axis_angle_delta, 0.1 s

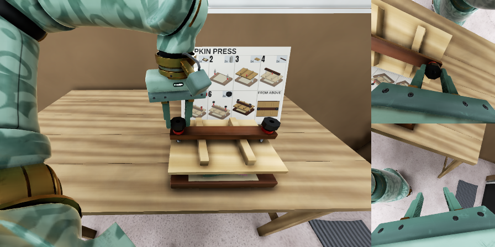R 363 -341 148, 34 25 -91, 87 -45 20, 50. L 417 196 157, -1 1 -100, -71 71 2, 37. Base. Head 34 41. Camera 234 48 356, 62 43 -66, 57 -82 0

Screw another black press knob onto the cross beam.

right position: 0.0 0.0 0.0
left position: 0.0 0.1 0.1; rotation: -0.01 0.01 -1.00 19.0; gripper: 3.4
base: 0.0 0.0 0.0
head: -0.2 0.0
